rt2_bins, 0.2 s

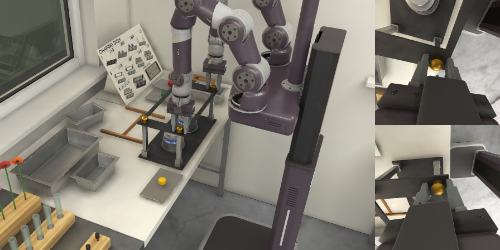R 309 -192 972, -1 0 -100, -99 -11 1, 37. L 306 181 969, 0 -1 -100, -100 -10 0, 37. Base. Camera -204 1395 1861, 31 -77 -55, -92 -39 4

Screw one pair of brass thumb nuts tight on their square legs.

0 128 128 127 127 127 219 154 128 128 128 128 128 220 156 128 128 128
